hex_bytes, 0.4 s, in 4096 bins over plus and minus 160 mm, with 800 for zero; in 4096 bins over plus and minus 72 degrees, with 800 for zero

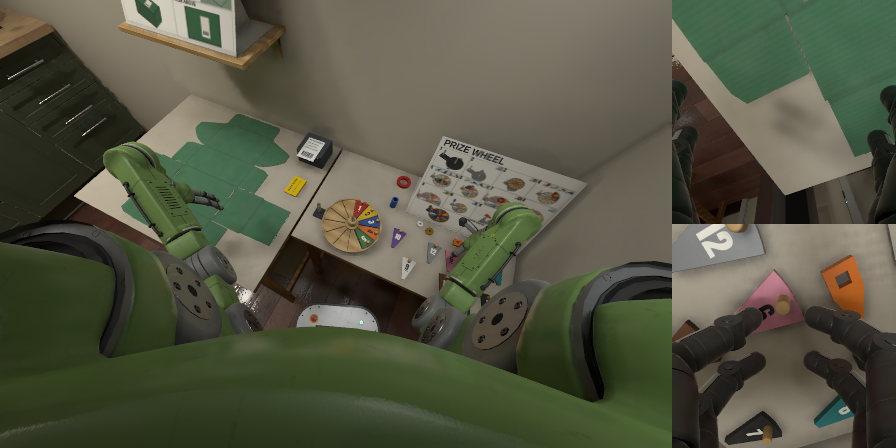R 436 742 239, 0 100 0, 79 0 61, 28, tips 19 -22 147, 18 22 147, -18 22 147, -18 -22 147. L -455 647 341, 0 100 0, 81 0 58, 126, tips 18 74 147, 18 -74 147, -18 -74 147, -18 74 147. Base. Camera 794, 0 90 43, 100 0 0

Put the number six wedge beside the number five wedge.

7F88058197FB80280ACD180081C8018007D18018007DF80080081F7FE8027FD802800800800000800800800800800800800800800800800800800800800
